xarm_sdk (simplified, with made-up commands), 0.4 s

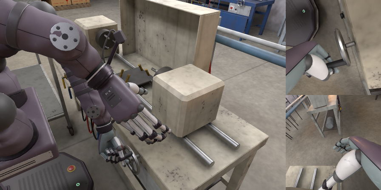R 418 -467 972, 73 4 -68, -18 -95 -25, 114, tips 15 -24 137, 21 109 141, 4 109 141, -13 110 136, -28 111 118. L 389 -337 631, 17 -90 -41, 24 -36 90, 0, tips 8 -50 133, 18 -33 133, 7 -40 65, -9 -36 57, -23 -36 52. Camera 176 -791 1301, 44 69 -57, 84 -54 0
right.set_servo_cartesian([418.2, -466.6, 971.8, -159.7, -43.3, -25.2])
right.set_gripper_position(850)
right.move_thumb(15.1, -24.4, 137.4)
right.move_index(21.1, 109.2, 140.6)
right.move_middle(3.9, 109.5, 140.5)
right.move_ring(-12.6, 110.0, 135.9)
right.move_little(-28.1, 111.1, 118.2)
left.set_servo_cartesian([388.6, -336.7, 630.7, 114.3, 8.9, 14.8])
left.set_gripper_position(0)
left.move_thumb(7.8, -49.9, 133.4)
left.move_index(18.0, -32.9, 132.7)
left.move_middle(6.9, -40.4, 65.5)
left.move_ring(-9.0, -36.1, 57.4)
left.move_little(-23.1, -35.7, 51.9)

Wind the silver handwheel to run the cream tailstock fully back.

right.set_servo_cartesian([418.4, -467.3, 972.0, -159.8, -43.3, -25.2])
left.set_servo_cartesian([393.6, -252.8, 580.9, 114.8, 8.6, 15.0])
left.move_thumb(18.7, -73.4, 121.6)
left.move_index(22.4, -12.4, 117.1)
left.move_middle(7.0, -37.4, 66.4)
left.move_ring(-9.0, -35.3, 57.9)
left.move_little(-23.2, -35.4, 51.9)
